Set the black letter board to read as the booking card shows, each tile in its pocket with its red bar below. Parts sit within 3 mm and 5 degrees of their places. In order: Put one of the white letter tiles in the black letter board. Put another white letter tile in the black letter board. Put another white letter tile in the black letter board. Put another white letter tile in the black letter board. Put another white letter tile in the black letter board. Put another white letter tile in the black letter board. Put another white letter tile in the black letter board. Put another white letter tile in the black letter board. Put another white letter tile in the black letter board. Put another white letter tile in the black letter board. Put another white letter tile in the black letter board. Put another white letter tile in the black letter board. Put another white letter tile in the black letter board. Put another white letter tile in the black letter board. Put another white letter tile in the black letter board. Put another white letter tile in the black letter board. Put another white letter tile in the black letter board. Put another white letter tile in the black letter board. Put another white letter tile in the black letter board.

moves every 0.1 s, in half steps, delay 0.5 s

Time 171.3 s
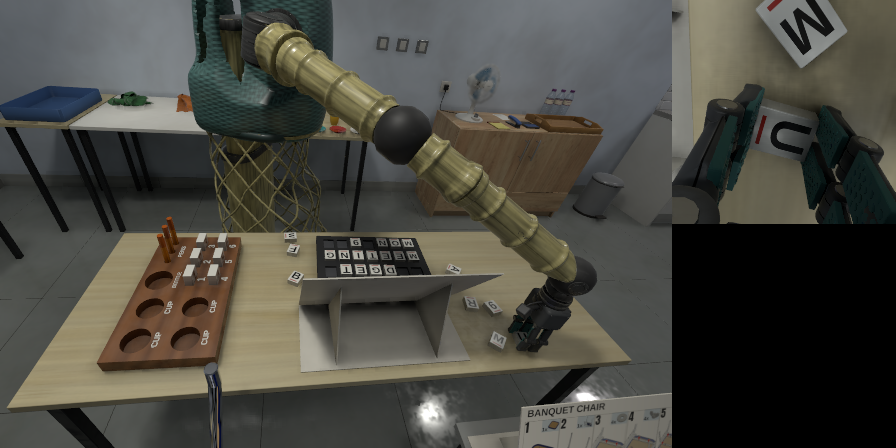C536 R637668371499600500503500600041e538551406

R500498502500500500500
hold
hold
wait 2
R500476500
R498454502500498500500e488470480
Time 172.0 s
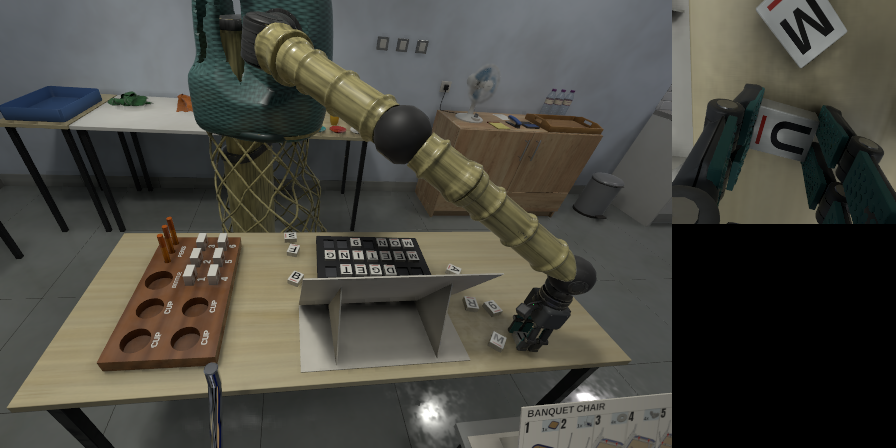C536 R637668372499600500503500600041e538551406

R494436510500492500500e476456470
R490436522500482502500e474450472
R484450534500466502500e472454472
R479472550500452502500e470466474
R471490560500440502500
R463496566500430502500
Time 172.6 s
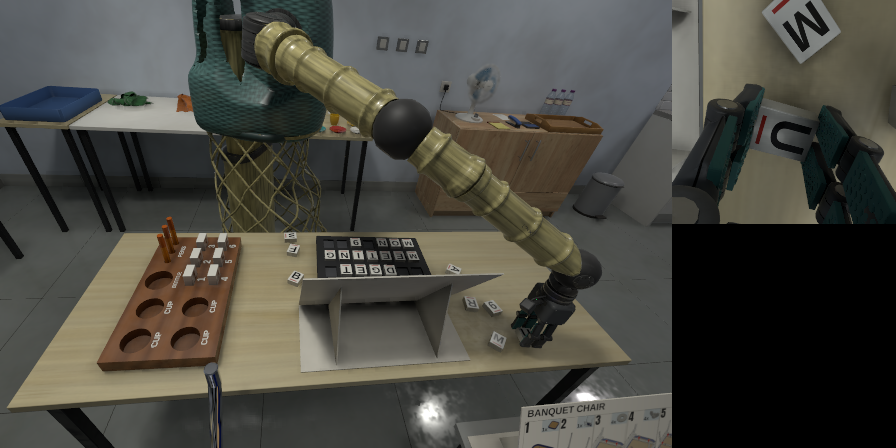C536 R637662372499600500502500600041e537547404

R459498568500424502500
R455498568500422502500e464486476
R453498565502420502500
R449502561502420502500
R449500559500422502500e466490480
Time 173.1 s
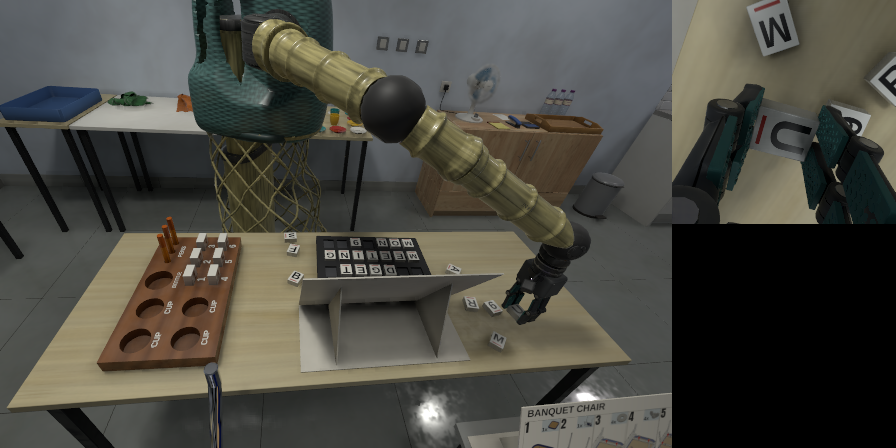C536 R630653385499600498454501589041e527535395

R447498555500422502500
R443500551502422502500
R441500547502422502500
R439500545500422502500e462492480
R438498539500422502500e458498480
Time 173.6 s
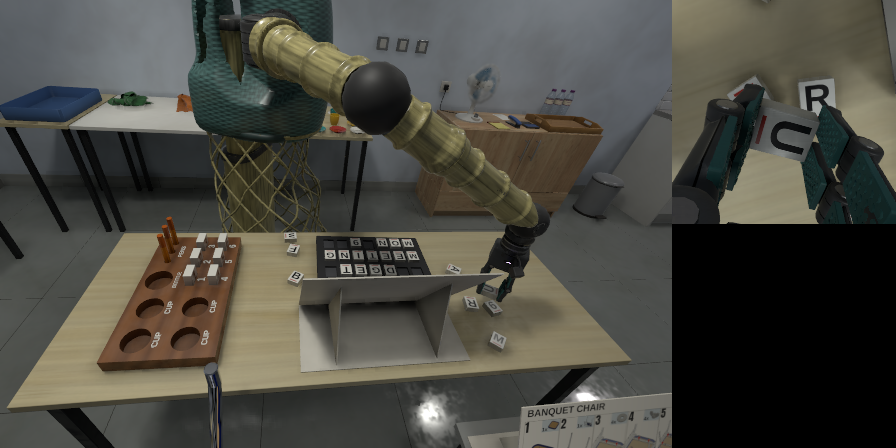C536 R619653401499600498409500541041e520531390

R434500537502422502500e458496480
R432500533502422502500
R428502531500422502500e456494482
R428500529500422502500e452496481
R424498523500422502500
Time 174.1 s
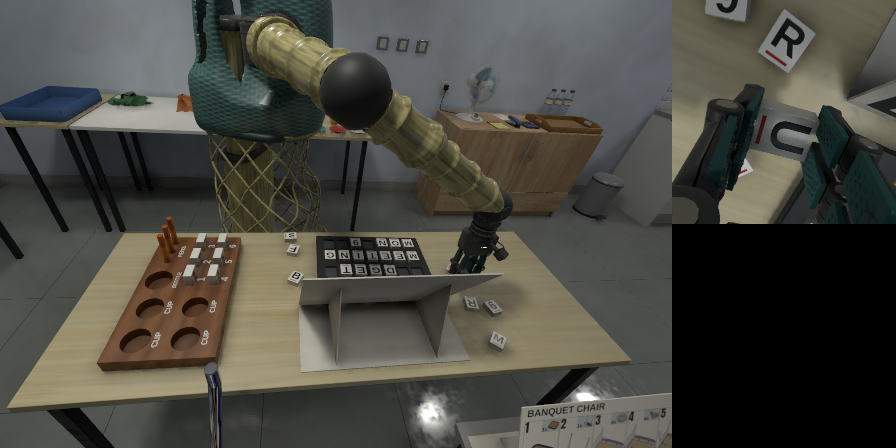C536 R604653414500600497405499469041e510528385

R424498521502424502500
R432502517502432502500e454498485
R442506511500442502500e458506488
R452518507500456504500
R466528506500470502500
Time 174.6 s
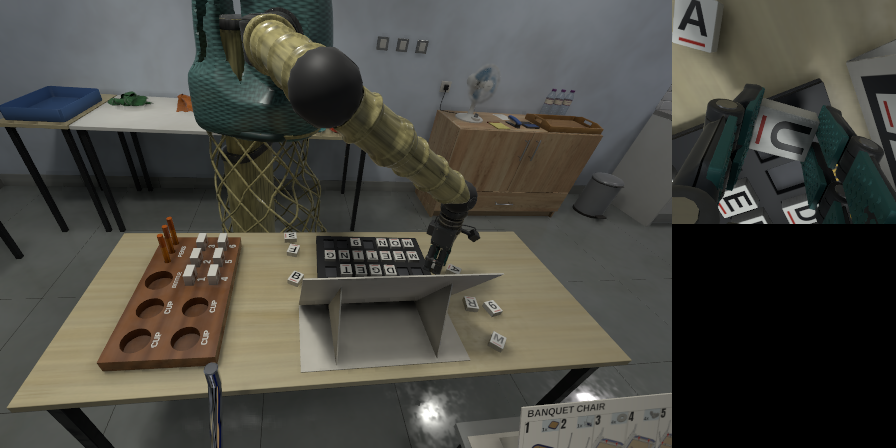C536 R585653422500600498451498413041e498526380

R482532504500484502500
R494530504500494500500
R500518502
R500506502500500500500
hold
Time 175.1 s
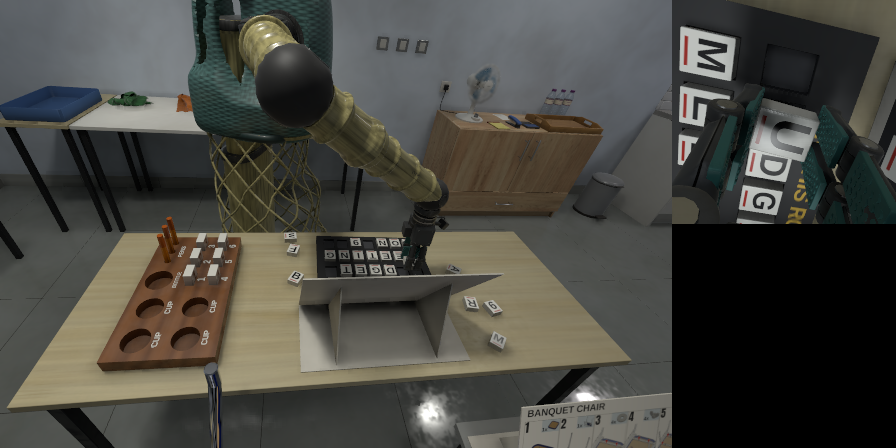C536 R569655426499600499503499400041e487526376

hold
R500502500
R500506500
R500510502
R500512502
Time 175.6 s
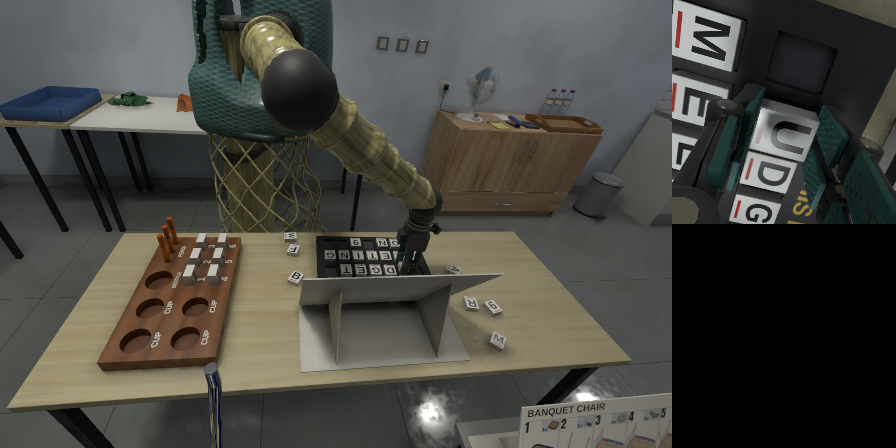C536 R567661426499600499508499400041e488527376

R500512502
R500510500
R500506500
hold
hold
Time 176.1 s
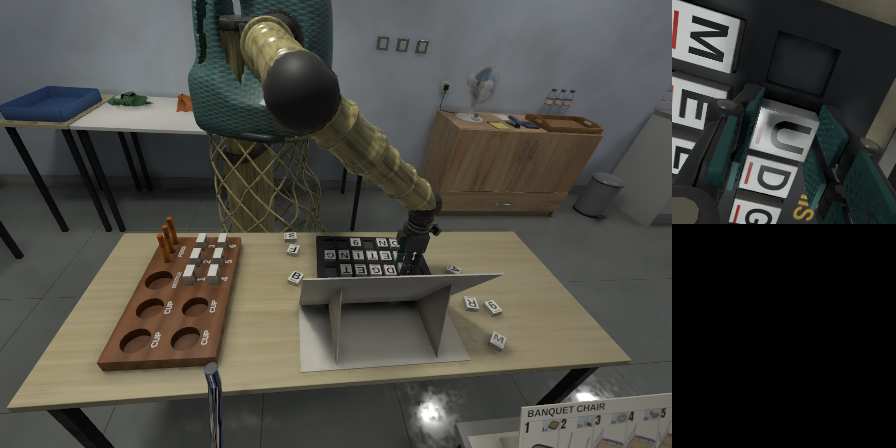C536 R567662426499600499508499400041e489528377

R500502502500500500511
hold
hold
hold
hold
hold
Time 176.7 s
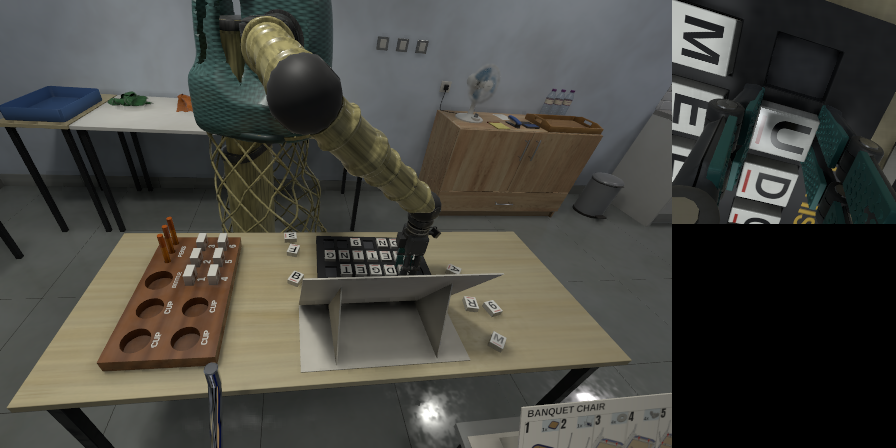C536 R567664426499600499508499400041e490528377

R494480500e482496496
R484460500500502500500e464492488
R456456494500508500500
R424464491500512500506
R396476487500516500500e378502479
R378484483500518500500e358514482
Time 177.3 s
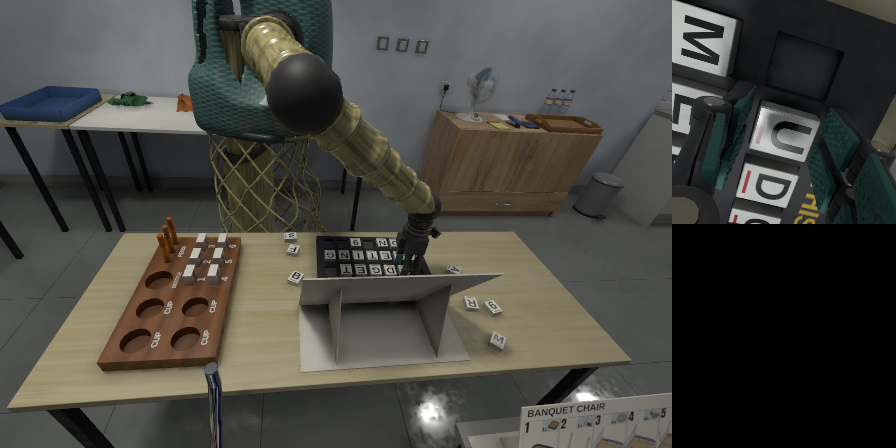C536 R567664426499600500508500400052e491529377

R372492483500520502500e348520490
R370496483500520502500
R370500483500520502500
R374500485500520500500
R378502485500520500500
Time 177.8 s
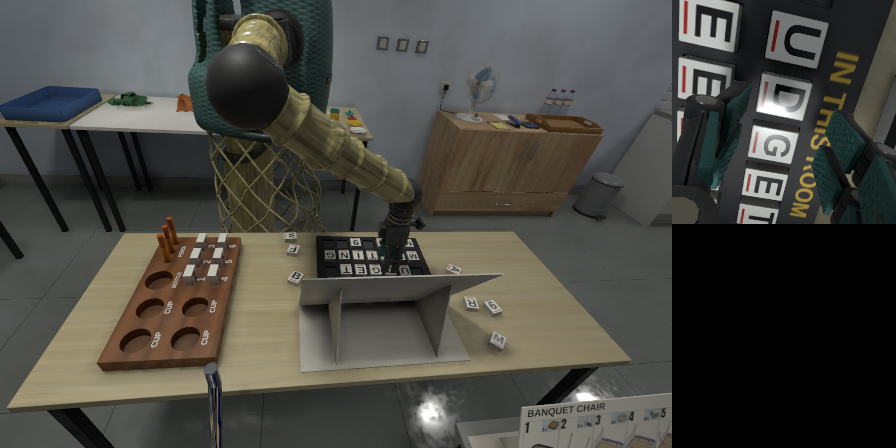C536 R549655424499600500498499400058e470527373

R380504485498520502500
R390508487498518502500
R402512487500516502500
R418516489500512502500
R436520489500510500500
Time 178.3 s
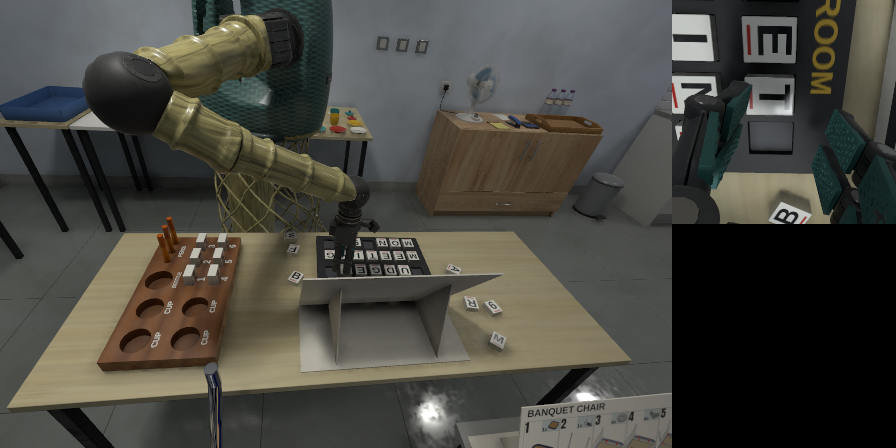C536 R514654419500600500479500402058e426534375

R456524494500508500500
R474526498
R490518500
hold
hold
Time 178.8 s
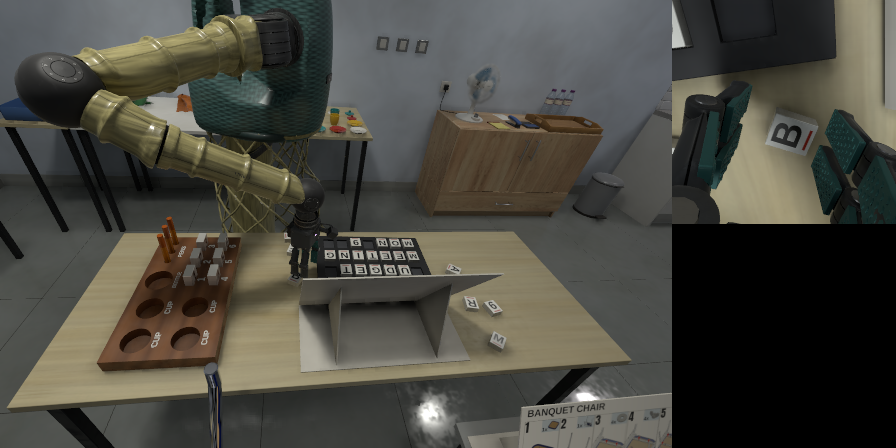C536 R487657416499600500465499406058e390539389

hold
R500512500500502500500
R500524500
R502526500
R500518500
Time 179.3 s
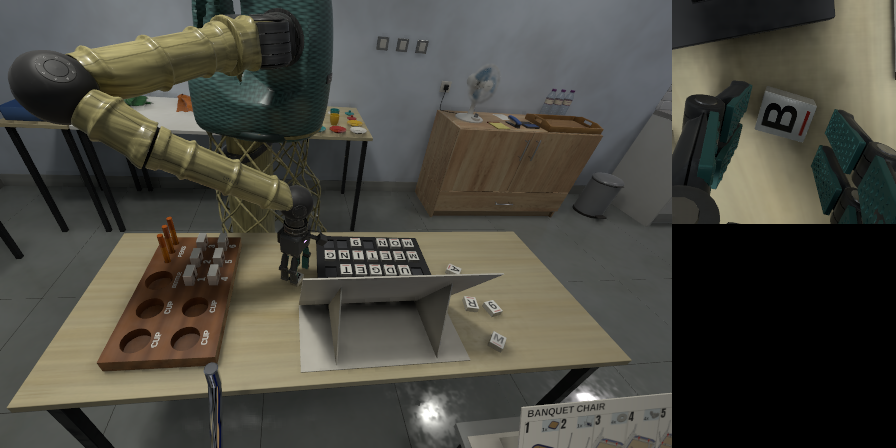C536 R482661415499600500462499407058e385539391

R500510502
hold
hold
R500498500500500500476
hold
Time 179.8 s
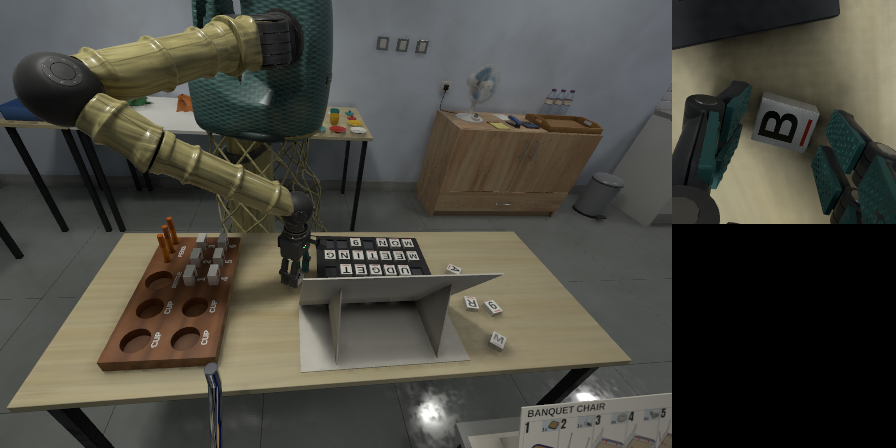C536 R482666414499600500462499408058e389539389

hold
R500500502
hold
hold
hold
R500500502500500500490
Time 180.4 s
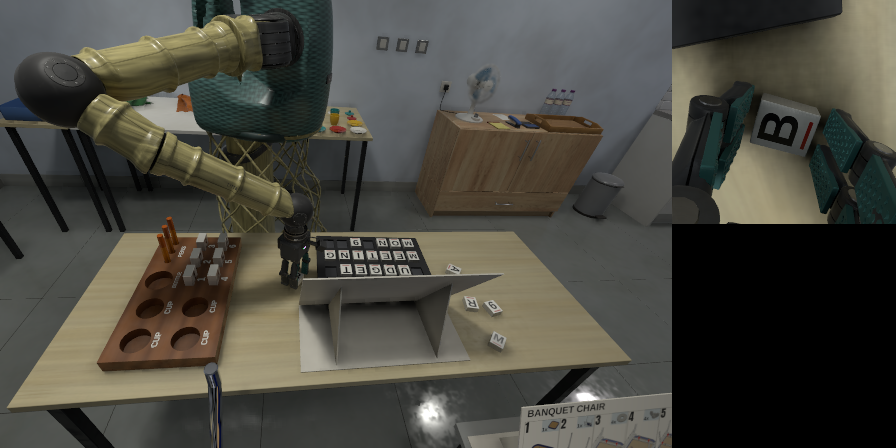C536 R482666415499600500462499408046e389539389

hold
hold
hold
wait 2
R500480500498502500500
R504460500498504500500
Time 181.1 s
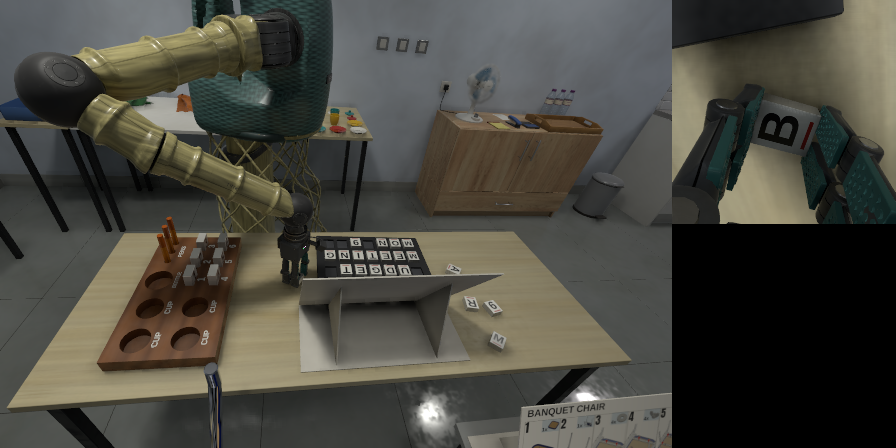C536 R482666415499600500462499408041e389539389

R514452504500512500500
R530456506500524502500e498510500
R550466507500538502500
R564474509500550502500
R578480511500560500500
R590484513502568500500
R594490515502574500500
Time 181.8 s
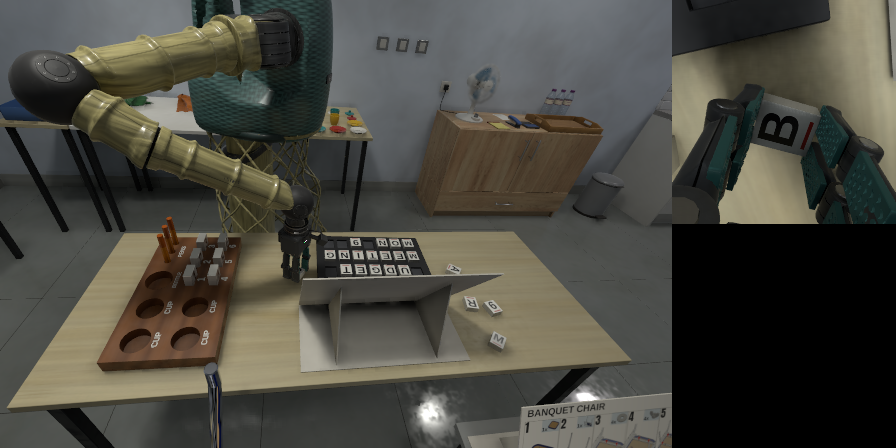C536 R484658415499600499455499410041e386540391

R596492513500576500500
R596496513500576500500
R596498515500576500500
R596498515500576500500
R594496515500576500500
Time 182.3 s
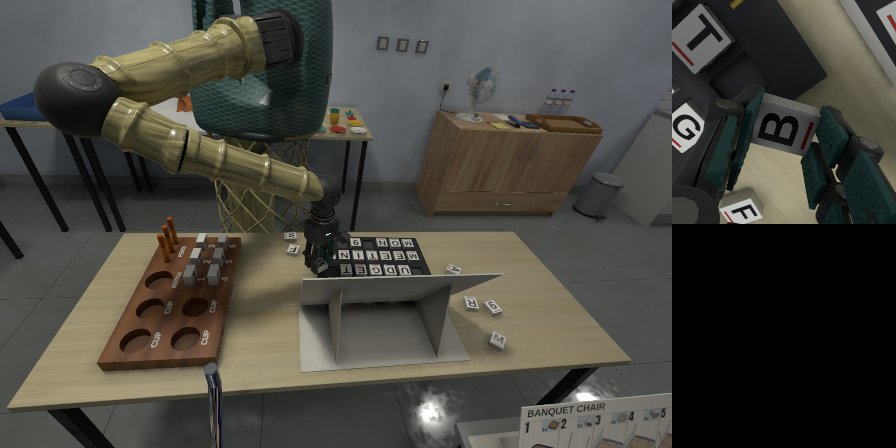C536 R502653417498600500420498440041e402540382

R594498515500578500500
R596498515498576498500
R598498515498576498500e608490509
R596500513500576500500
R594502513500576500500
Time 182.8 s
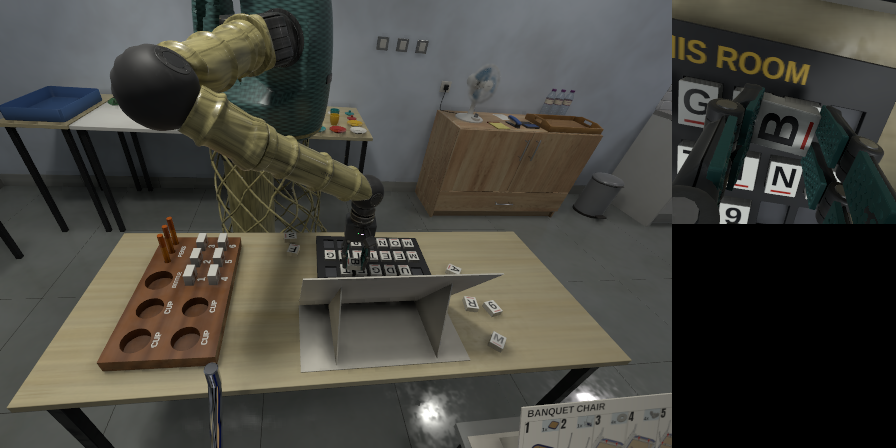C536 R528653420497600500400497507041e441529372

R592502513498574498500
R584506513498568498500e578504519
R576508511498560498500e566514519
R558514509500548498500
R544518506500536498500
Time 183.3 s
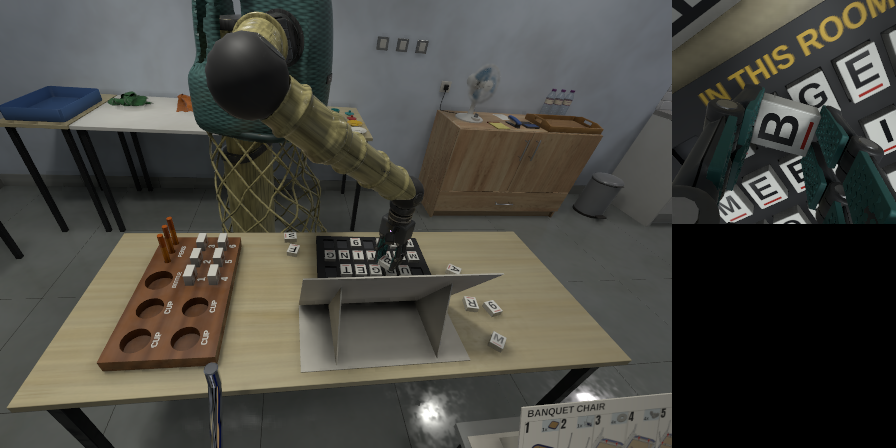C536 R554653424498600501430498571041e473523373

R526522504500522498500
R510524504
R502516500498502500500
hold
R498498502500500500500
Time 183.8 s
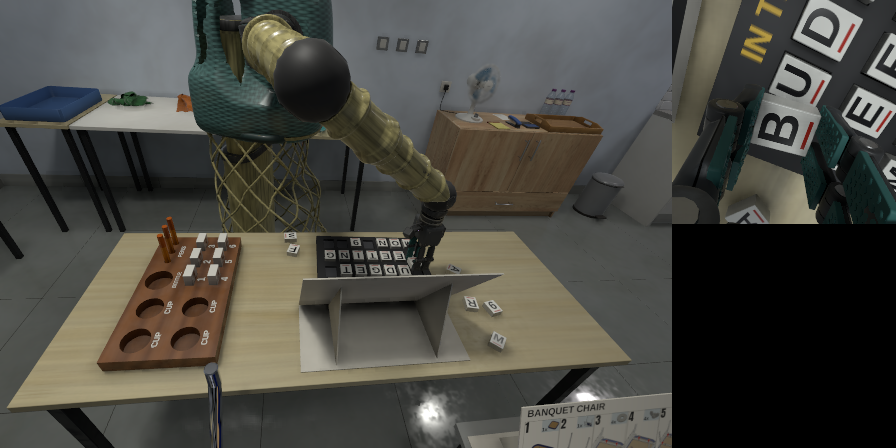C536 R575656426498600500482500598041e494524378

hold
R500498502
hold
R500502500
R500506502
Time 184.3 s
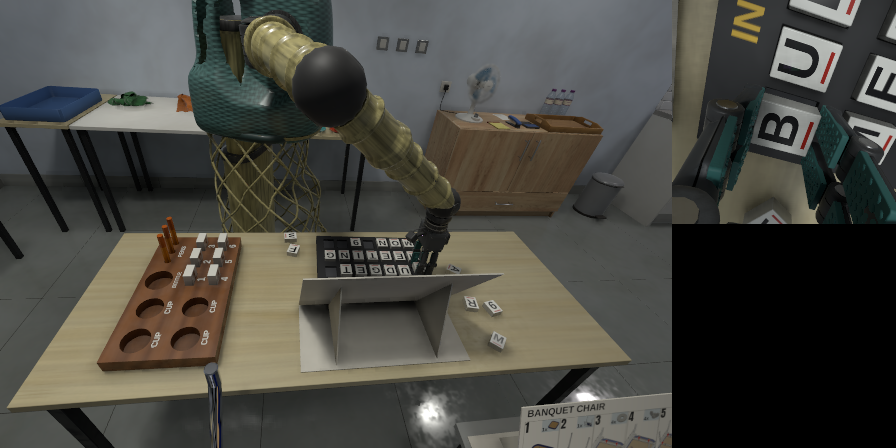C536 R579660427499600500492500600041e499526380

R500508502
R500510502
R500512500
R500512500
R500510500
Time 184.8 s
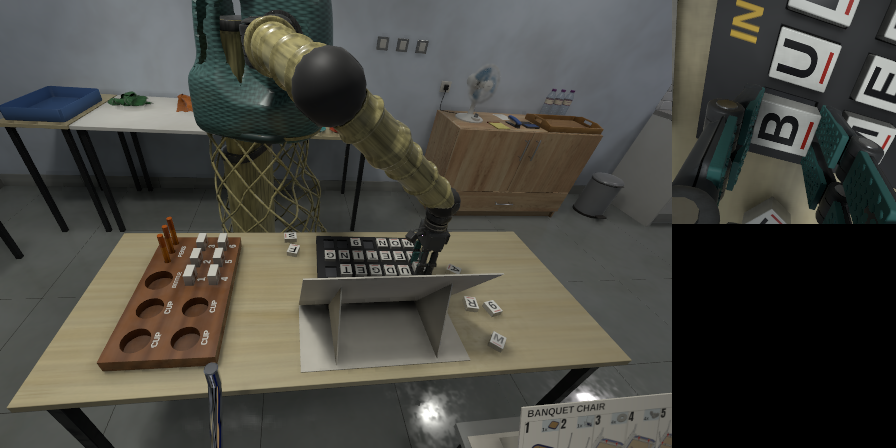C536 R579660427499600500492500600041e499526380

hold
hold
R500500502500500500511
hold
hold
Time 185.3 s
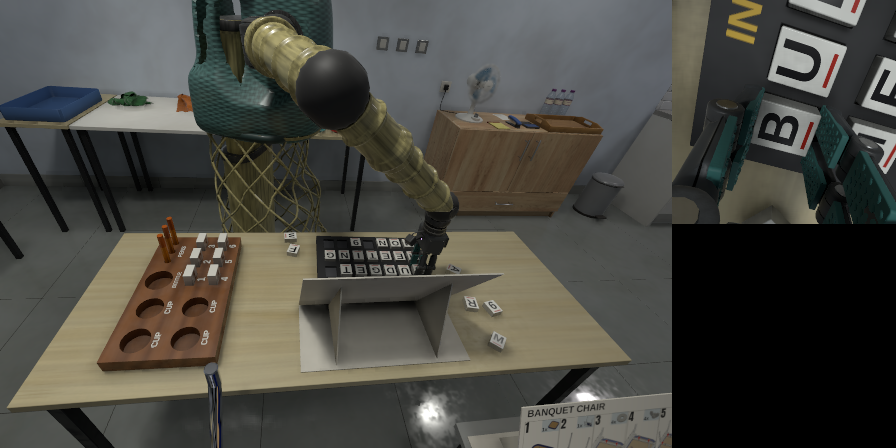C536 R579663427499600500492500600041e501527381

hold
hold
hold
R500482502e490500496
R504464502500496500500
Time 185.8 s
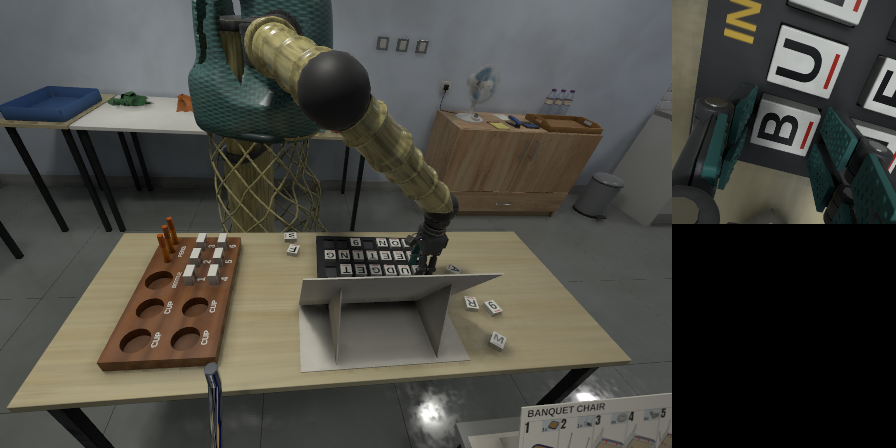C536 R579664427499600500492500600053e501527381

R516458504500486500500
R530466508500474500506
R546474513500462500500
R558484515500452500500e546494521
R570490515500442500500e558502527
R574496517498436500500e560504529
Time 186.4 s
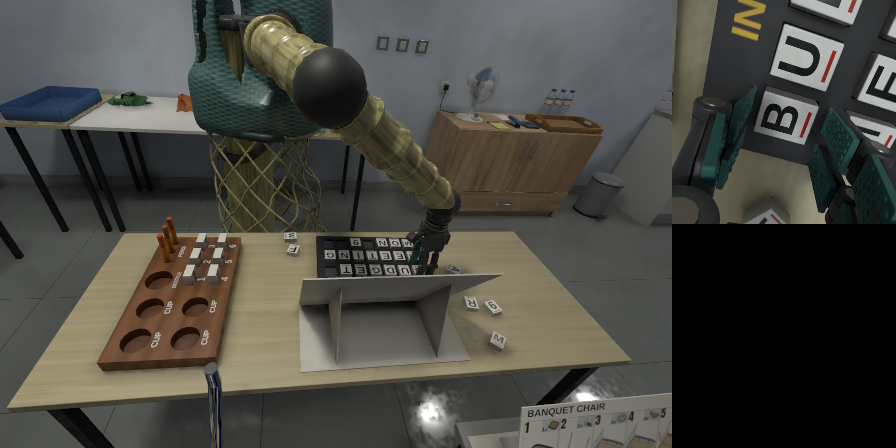C536 R580659427499600500490500599052e500526380

R574502517500438500500
R566514517500444500500
R554520513500454498500
R538524508500466498500
R522526504500478498500e524520514
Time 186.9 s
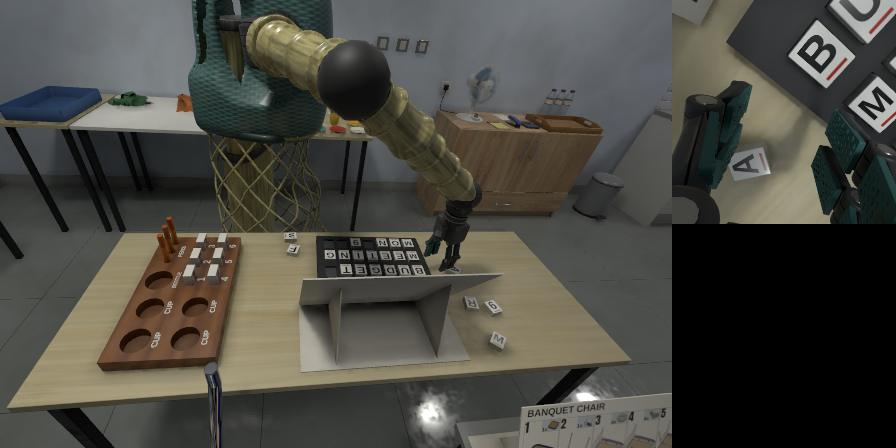C536 R595654430499600500449499586058e509524384

R512524504500488498500e512520508
R504514502e506512504
R502502502e500502500
hold
hold
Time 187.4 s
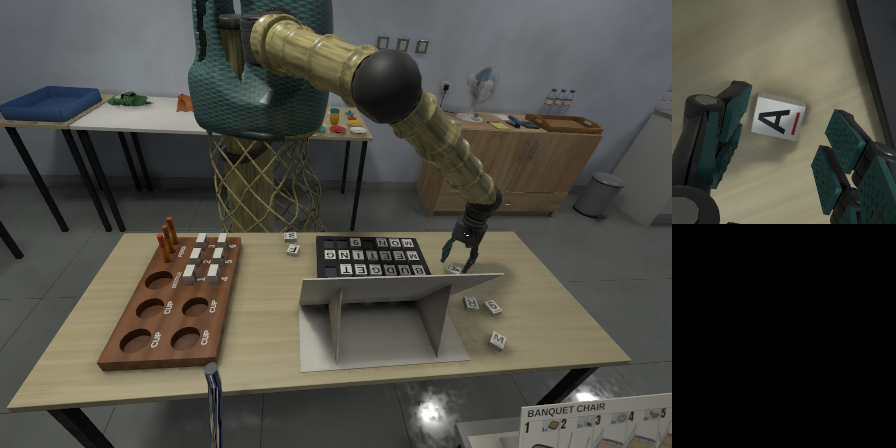C536 R609659433498600500417499556058e524526392

R500510500498500500500
R498524500
R498526502
R500520500
hold
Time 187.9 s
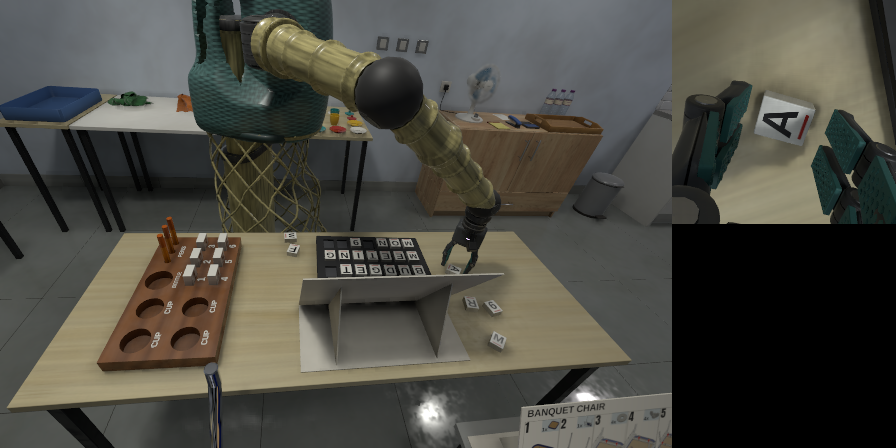C536 R610662433499600500416499554058e525529393

hold
R500498502
R500500502500500500476
hold
hold
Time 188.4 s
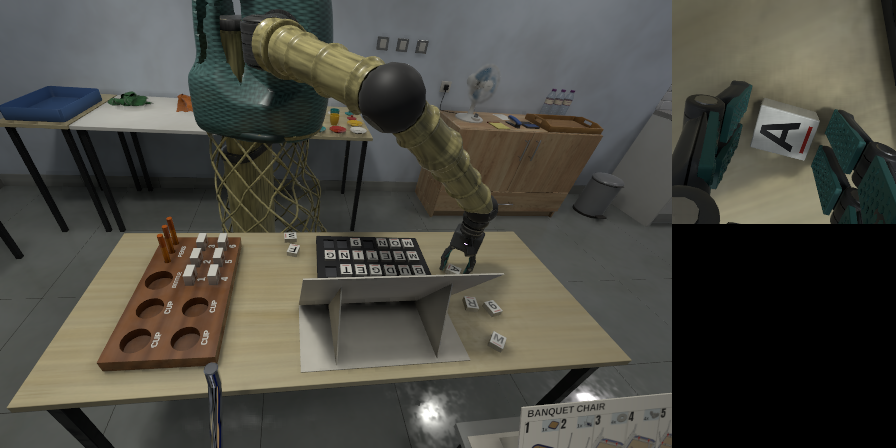C536 R610667433499600499416499554058e527531395

hold
hold
hold
hold
R500498502500500500490
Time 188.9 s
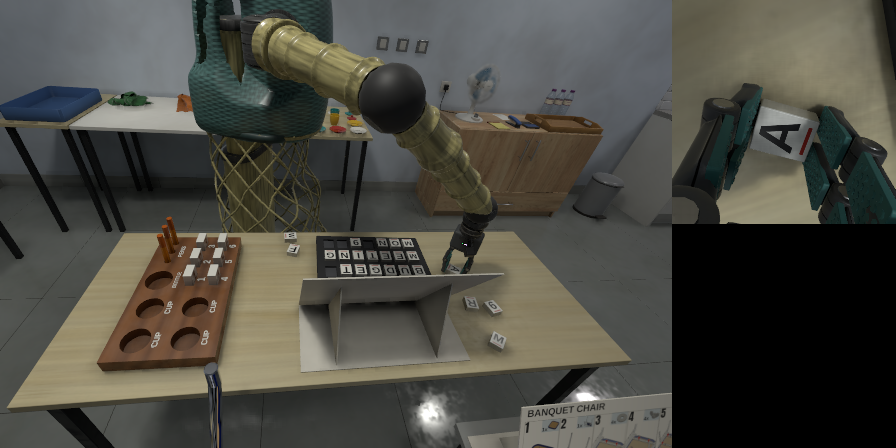C536 R610667433499600499416499554041e527531395

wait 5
R498478500e492494494
R492456502500502500500e480480486
R470444508500510500500
R440446515498518500500
R408458521500526500500e434468461
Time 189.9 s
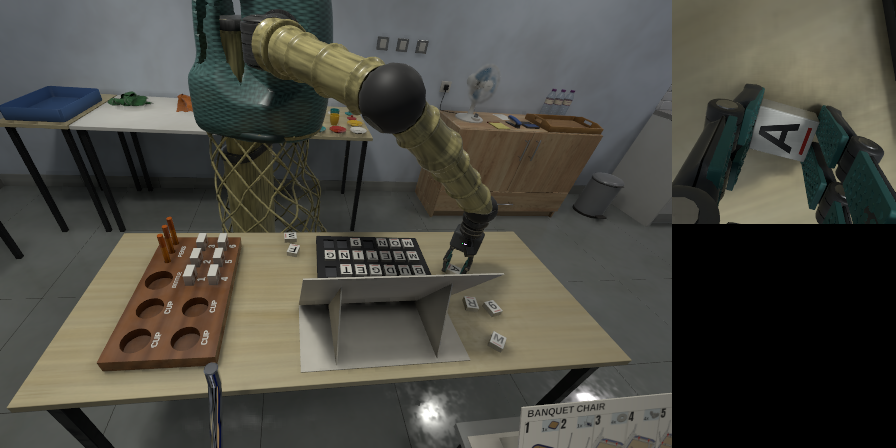C536 R610667433499600499416499554041e527531395

R386472527500532502500e422482457
R374486529502536502500e422490461
R372494531502536502500e420498463
R372498531500536502500e418508465
R372498533500538502500e422512471
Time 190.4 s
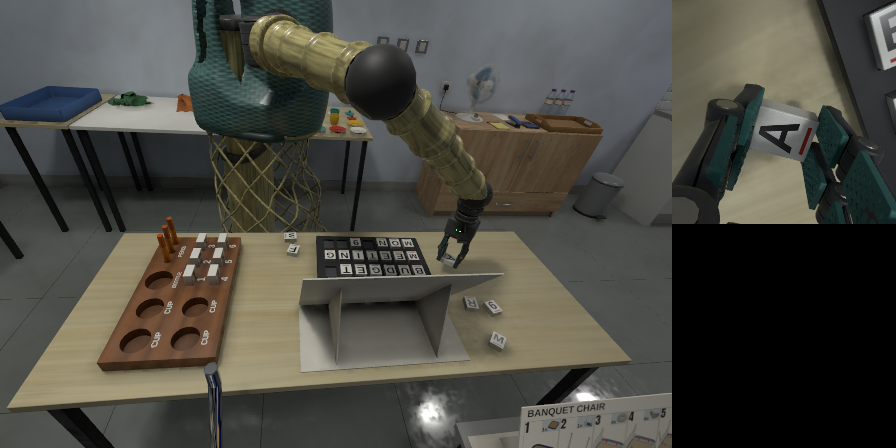C536 R601656436500600499421501561041e520525390

R372500531500538502500e420514473
R372502531502536502500e414522475
R376504531502536502500e410524475
R380504529500534500500
R390508527500532500500
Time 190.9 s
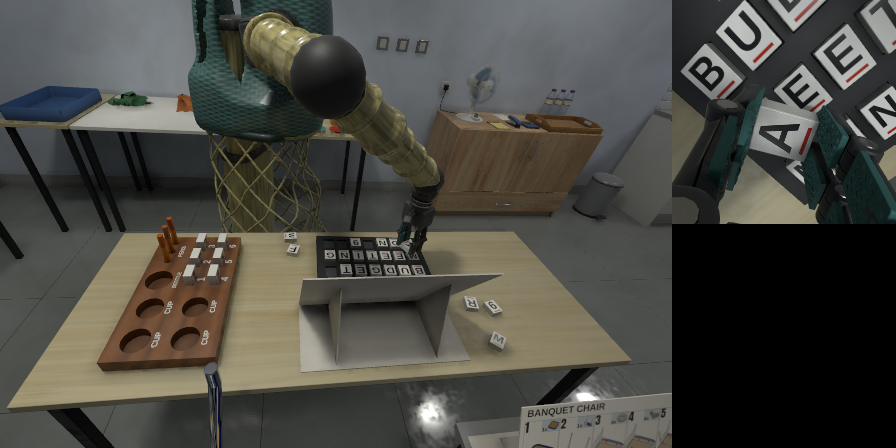C536 R568652443500600499445501584041e499523380

R404510525500528502500
R424516519500522502500
R442522515500516502500
R466526510502510500500
R486528504
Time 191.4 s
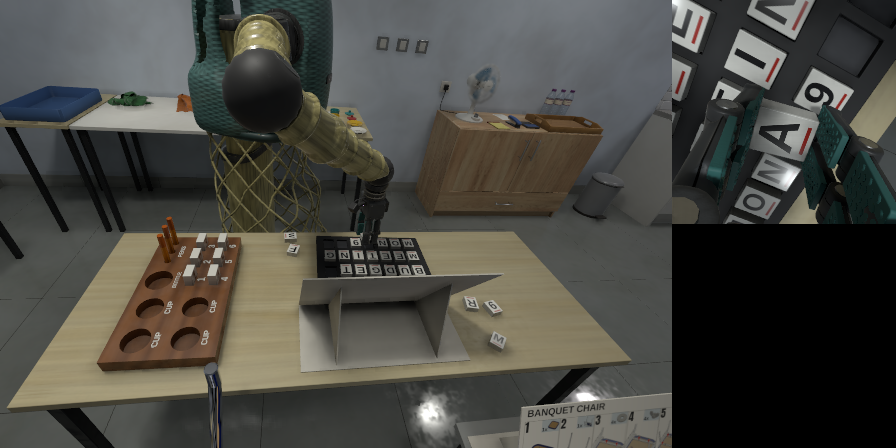C536 R534653452500600499476501597041e475528373

R496518502
Re500508502
hold
R500498500
hold
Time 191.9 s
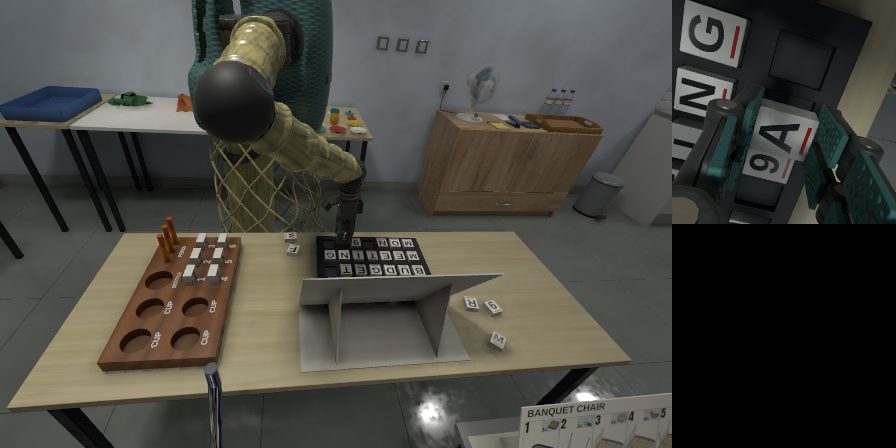C536 R518658455499600500492500600041e465533372

R502504500
R502508502
R500510502
R500510500
R500512500
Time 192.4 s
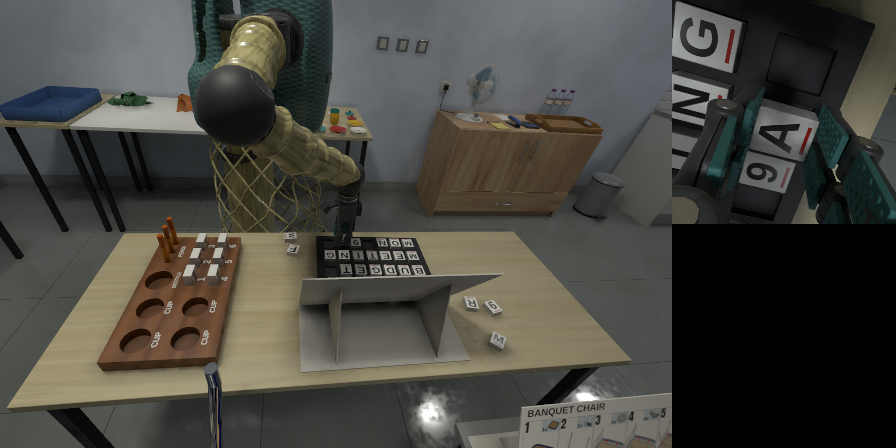C536 R518660456499600500492500600041e465534372

R500512502
R500508502
hold
hold
R500500500500502500511
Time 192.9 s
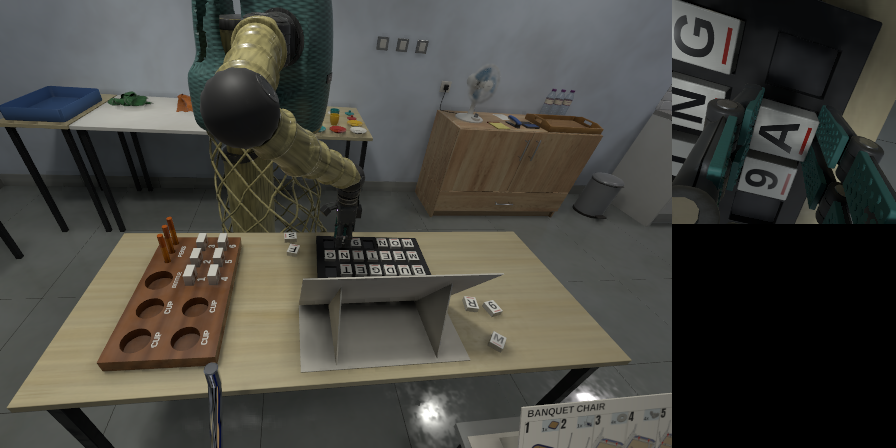C536 R518662455499600500492500600041e467535372

hold
R500500502500500500500
R500500502
hold
hold
R502478500
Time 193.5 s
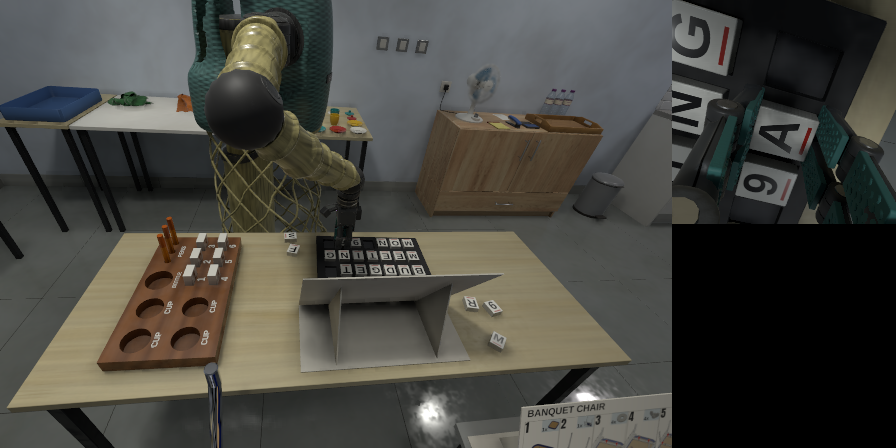C536 R518664455499600499492500600043e468535373

R508458500500496500500
R530446500500486500500
R558448499498476500506
R590456495498462502500e560470507
R612468491500452502500
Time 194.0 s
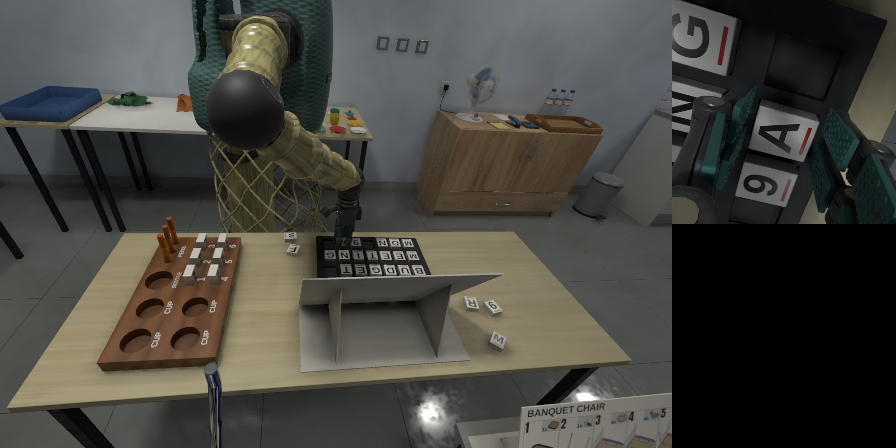C536 R518664456499600499492500600052e469535373

R622476483500446502500
R624478477500442500500e586460521
R622480471500440500500e576468523
R620482463498438500500e570466523
R619486453498436498500e564472525
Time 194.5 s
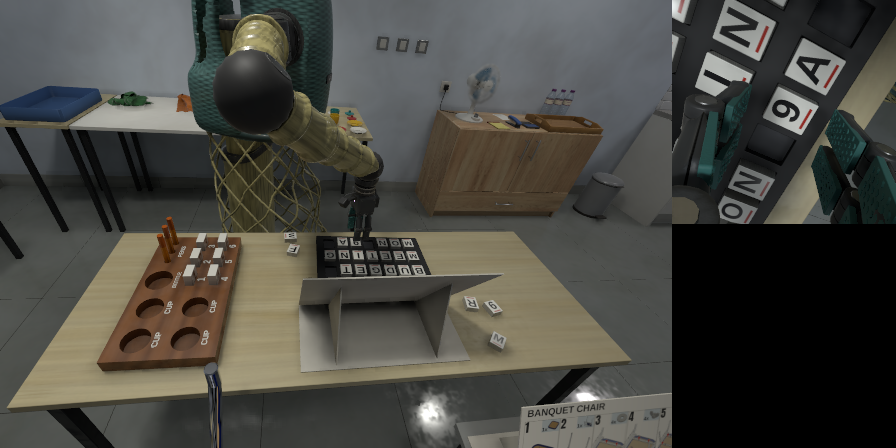C536 R533651454499600499470501595058e472529373

R615488445500434498500e550480521
R609492437500434500500e544486518
R605494427500434500500e542494518
R597500417500432498500e532500514
R589504407498432498500e524508510
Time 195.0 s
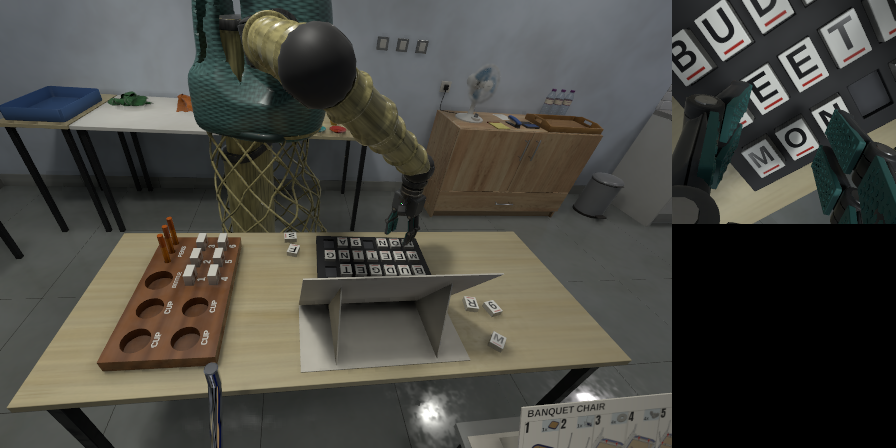C536 R569646445499600499420500560058e498517380

R579508401498434498500e520516508
R571512395500436500500e520522508
R563516391500436500500e516530506
R555518387498438500500e520534508
R547520385494442502500
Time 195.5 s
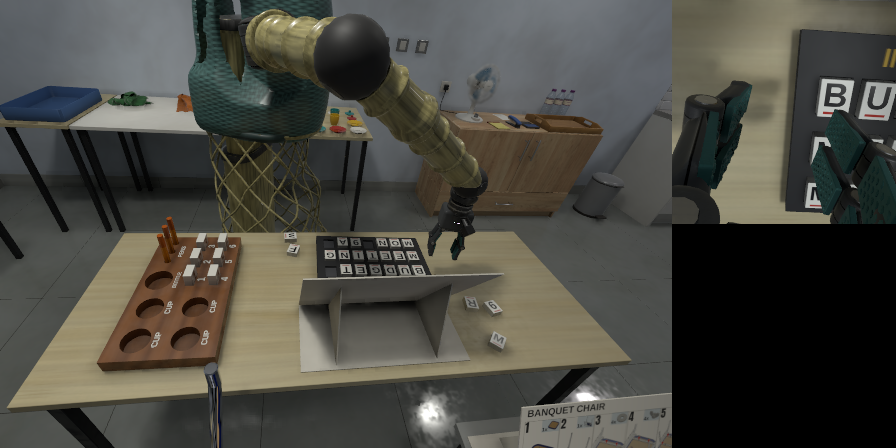C536 R597645424498600499400498502058e509516385

R541522386492446504500
R533522396492452504500
R523526408494458504500
R515530428496468504500e516546512
R509536446496478502500e512546510
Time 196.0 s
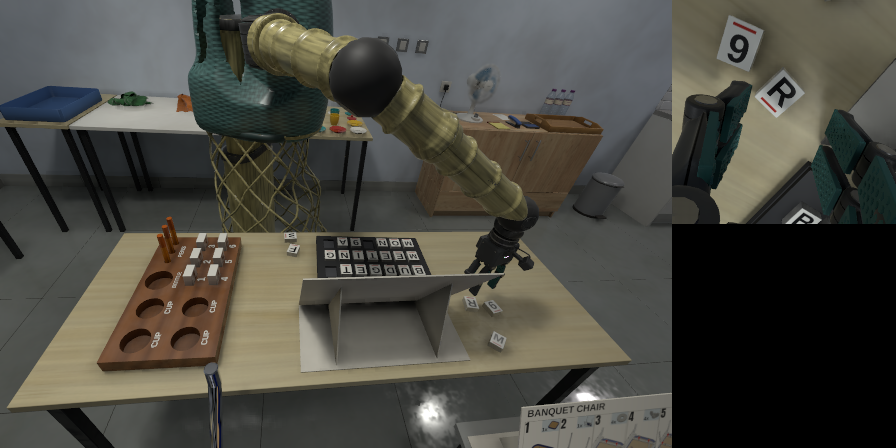C536 R612649397497600500413498451058e514523387

R504538468498486500500e514536510
R502532486
R498520496498498500500
hold
hold
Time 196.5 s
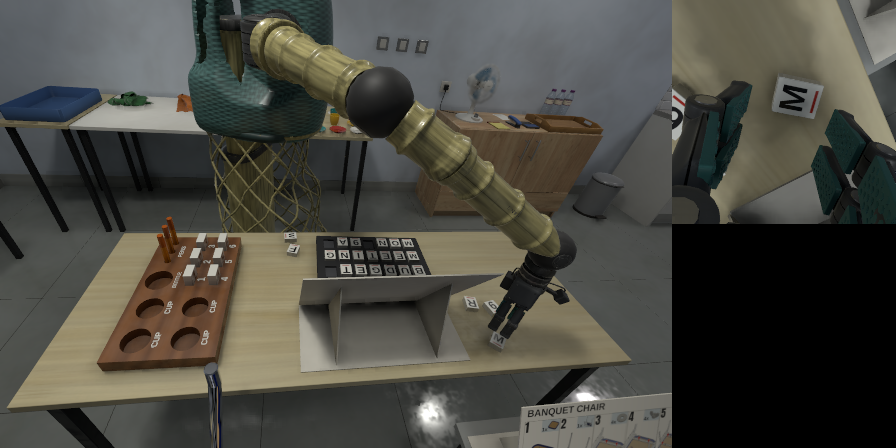C536 R619656372494600495437493422058e522533391

hold
R498500502
R498506502
R498518502
R500524502
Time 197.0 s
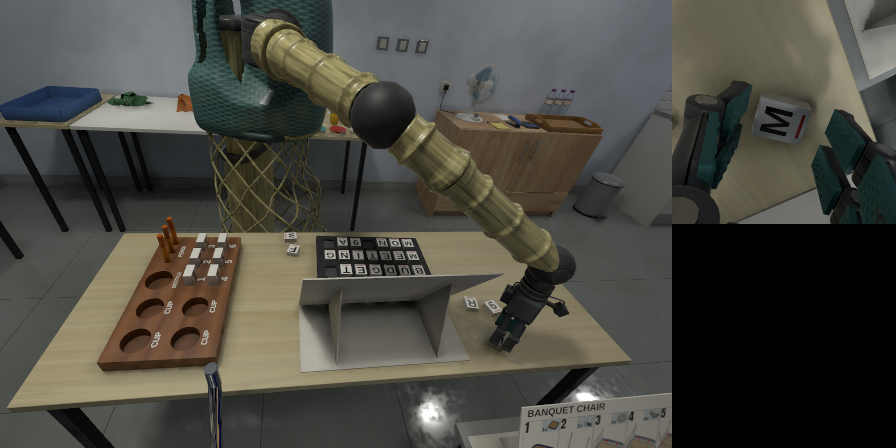C536 R620661369494600494441492419058e524539393

R500524502498500498500
R502514502
R500504502500500500500
R500498502
hold
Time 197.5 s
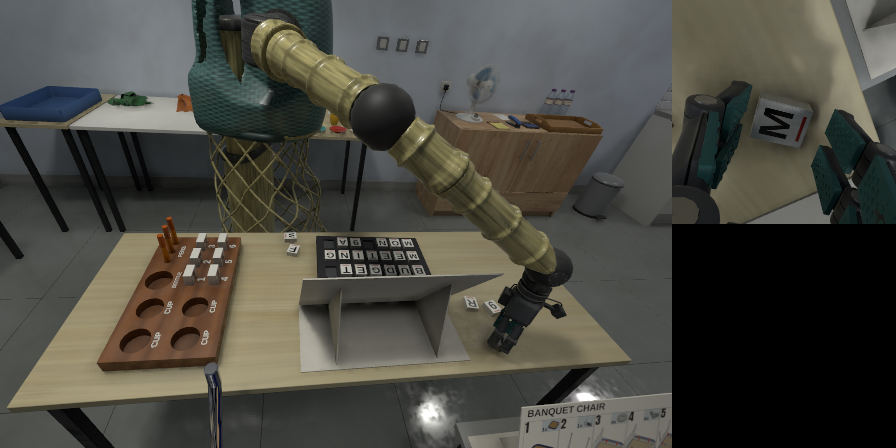C536 R619665369494600494441492420058e525540394

R498500500500500500476
hold
hold
hold
hold
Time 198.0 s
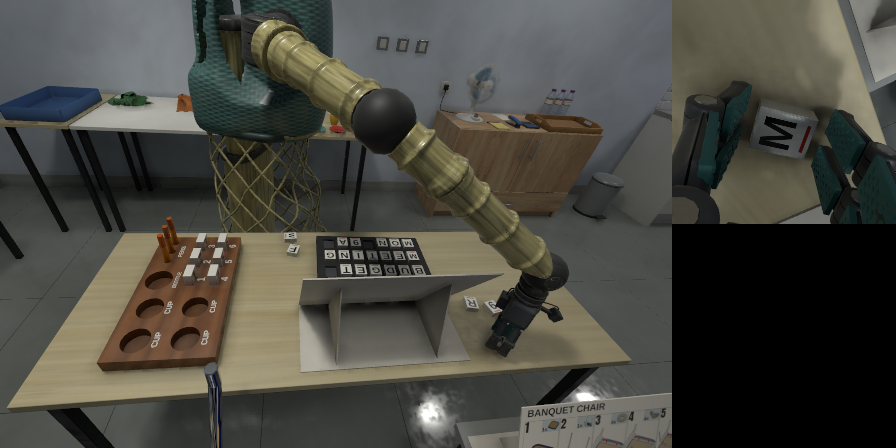C536 R620667369495600494441492420058e526542394

hold
R500476502500500500490
R500452506500502500500
R494430518500508500500e474454480
R486424538500516500500
R475426568502528498500
